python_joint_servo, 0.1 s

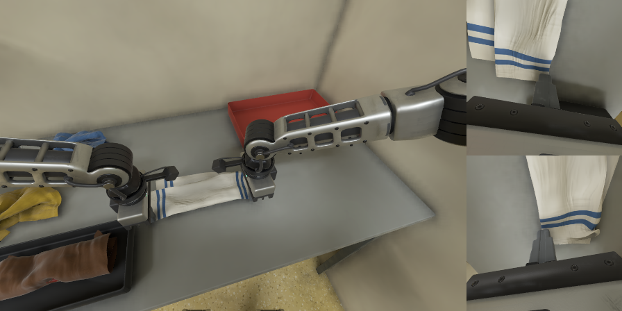R joints 85 21 -112 100 -100 67 -22, 390 -53 15, 1 0 -100, 97 26 1, 0. L joints 84 54 -115 123 -111 68 -1, 329 205 15, 1 0 -100, -97 -26 -1, 0. Torso joints 416. Base. Head 0 49. Camera 118 0 486, 66 0 -75, 0 -100 0
right.servo_j([1.485, 0.369, -1.961, 1.753, -1.748, 1.172, -0.392])
right.gripper.move(0.000)
left.servo_j([1.460, 0.943, -2.006, 2.149, -1.942, 1.178, -0.013])
left.gripper.move(0.000)
torso.move(0.416)
base.move(0.000, 0.000, 0.000)
head.move(-0.001, 0.850)

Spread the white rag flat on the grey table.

right.servo_j([1.486, 0.413, -1.981, 1.855, -1.787, 1.172, -0.327])
left.servo_j([1.436, 0.935, -2.013, 2.218, -1.991, 1.197, 0.072])
head.move(-0.001, 0.853)
